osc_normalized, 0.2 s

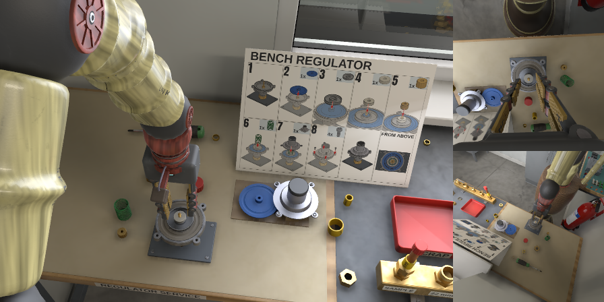R 443 -55 143, 1 0 -100, 6 100 0, 36. Camera -37 -179 950, 61 4 -79, 7 -100 1

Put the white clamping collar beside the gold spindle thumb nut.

[0.003, -0.004, -0.048, 0.000, 0.000, 0.000, 0.45]
